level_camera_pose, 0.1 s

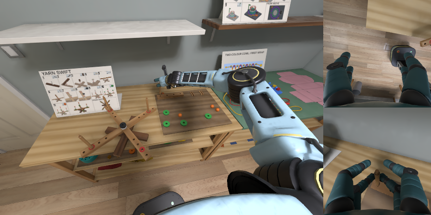R -13 433 663, -43 54 72, 86 0 52, 26, tips 19 -21 131, 19 21 131, -19 11 132, -19 -11 132. L -611 310 104, 0 100 0, 94 0 33, 112, tips 19 66 131, 19 -66 131, -19 -66 131, -19 66 131. Base. Head -19 46. Camera 592, 0 73 69, 100 0 0
R497608416457554572586500552026t500500500i500500500m500500500r500500500 L347577276500600500594500533112t500500500i500500500m500500500r500500500 B500500500 E500500

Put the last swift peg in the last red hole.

R493598410449554567580500560026m500485494r500514494
